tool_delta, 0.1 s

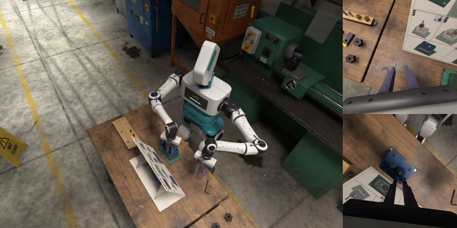R 45 1322 835, 0 100 -1, 91 0 -41, 21. L 224 1311 650, -17 94 -29, -86 0 52, 32. Base. Camera 2310, 3 75 66, 100 -4 0

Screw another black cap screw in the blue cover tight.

R501501501500501446500 L500500500 B500500500
